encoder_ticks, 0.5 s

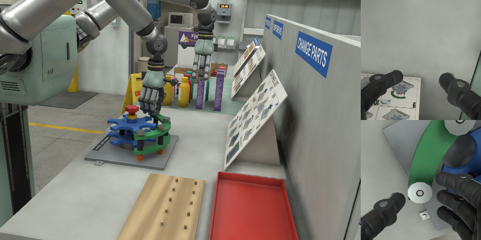R joints 135 -12 -124 97 -40 39 -46, 441 113 118, -1 0 -100, -35 -94 0, 35, tips 0 -27 145, 23 25 146, 0 26 147, -23 25 147. L joints 136 32 -139 83 -75 40 39, 588 327 215, 0 -1 -100, 0 100 -1, 41, tips 0 30 145, 23 -102 129, 0 -28 146, -23 -100 131. Torso joints 673. Base. Camera 704 -1021 495, -13 93 -34, 98 16 6
3584,1909,638,3150,1593,2488,1524,35,0,-27,145,23,25,146,0,26,147,-23,25,147,3600,2418,466,2989,1191,2504,2491,41,0,30,145,23,-102,129,0,-28,146,-23,-100,131,673,0,0,2048

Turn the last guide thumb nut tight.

3592,1915,626,3165,1611,2486,951,15,0,-14,145,23,13,146,0,17,147,-23,18,147,3600,2417,466,2988,1191,2505,2490,41,0,30,145,23,-102,130,0,-28,146,-23,-104,128,673,0,0,2048
